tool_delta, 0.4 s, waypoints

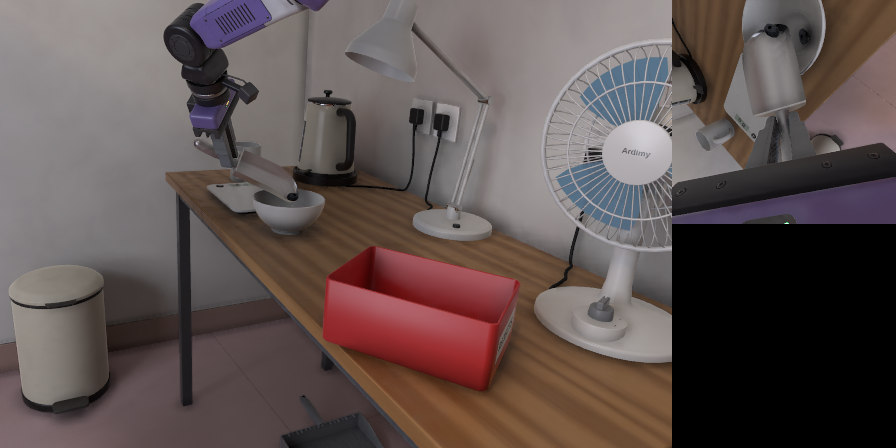R -191 225 1055, 11 84 54, -16 55 -82, 16. Camera 370, 2 31 95, 100 -7 0

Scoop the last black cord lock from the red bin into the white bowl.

R523514495519475516484
